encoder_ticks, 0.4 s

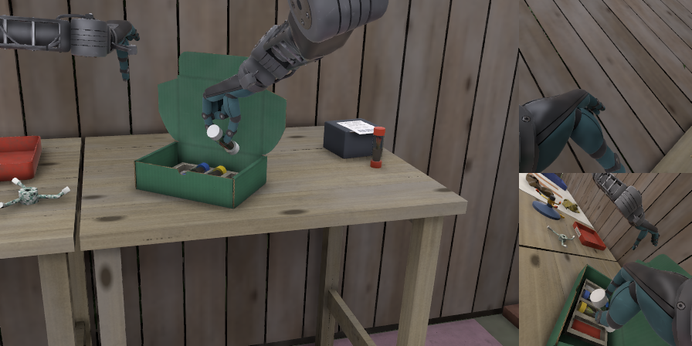R joints -45 48 -14 134 62 -44 -68, 175 -142 142, 10 15 -98, 8 98 16, 13, tips 16 26 124, 16 63 126, 7 45 64, -10 42 57. L joints -42 26 -39 133 -92 -70 92, 296 195 253, 64 29 -71, -65 -29 -70, 96, tips 15 12 123, 21 -106 124, 4 -106 125, -13 -107 122. Torso joints 561. Base. Camera -749 -751 458, 82 46 -34, 49 -87 3
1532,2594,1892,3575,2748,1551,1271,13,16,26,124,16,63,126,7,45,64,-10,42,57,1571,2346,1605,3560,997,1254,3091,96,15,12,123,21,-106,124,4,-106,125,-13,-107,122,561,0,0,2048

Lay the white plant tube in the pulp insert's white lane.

1630,2390,1685,3519,2372,1502,1293,0,17,37,121,17,51,122,7,44,64,-10,41,57,1571,2346,1605,3561,998,1255,3091,96,15,12,123,21,-106,124,4,-106,125,-13,-107,122,560,0,0,2048
